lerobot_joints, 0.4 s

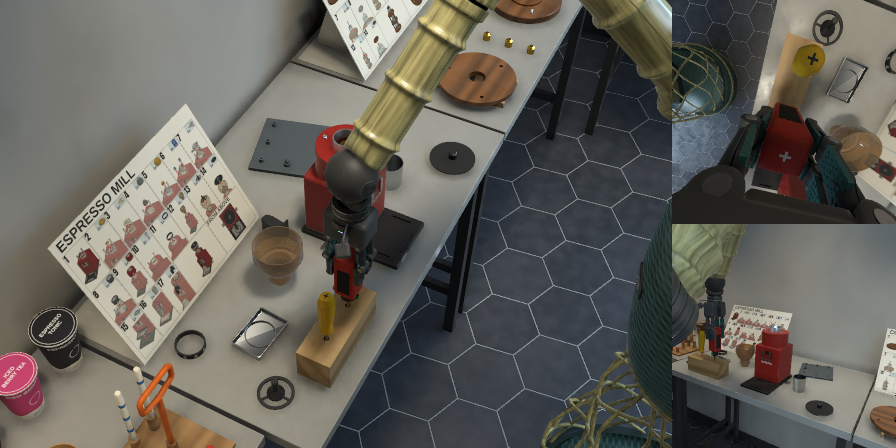R joints 137 5 30 108 -39 -41 -23, 683 -14 192, 1 -1 -100, 96 -27 2, 42. Torso joints 641. Base. Camera 485 972 1452, 14 -64 -75, -98 -21 0
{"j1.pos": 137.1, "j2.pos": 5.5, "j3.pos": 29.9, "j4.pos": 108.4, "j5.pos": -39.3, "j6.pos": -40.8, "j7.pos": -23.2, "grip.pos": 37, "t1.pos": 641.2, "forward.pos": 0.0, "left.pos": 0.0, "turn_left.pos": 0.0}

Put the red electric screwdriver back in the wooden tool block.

{"j1.pos": 137.1, "j2.pos": 5.2, "j3.pos": 29.7, "j4.pos": 108.4, "j5.pos": -39.4, "j6.pos": -40.8, "j7.pos": -23.0, "grip.pos": 53, "t1.pos": 641.1, "forward.pos": 0.0, "left.pos": 0.0, "turn_left.pos": 0.0}
